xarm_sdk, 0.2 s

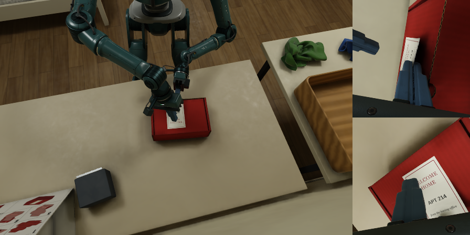R 599 80 149, 30 29 -91, -30 -87 -38, 0. L 507 89 94, 95 -19 -23, -23 3 -97, 0. Base. Camera 905 71 896, -38 2 -92, 2 100 1
right.set_servo_cartesian([598.7, 80.0, 148.8, -157.2, -9.9, -23.1])
right.set_gripper_position(0)
left.set_servo_cartesian([507.3, 88.6, 93.6, -103.2, -0.6, -101.1])
left.set_gripper_position(1)
base.move(0.0, 0.0, 0.0)

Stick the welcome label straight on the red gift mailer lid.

right.set_servo_cartesian([599.5, 86.3, 141.7, -156.9, -10.3, -23.3])
left.set_servo_cartesian([507.2, 88.4, 93.8, -103.2, -0.5, -101.2])
left.set_gripper_position(0)
base.move(0.1, -0.2, 0.0)
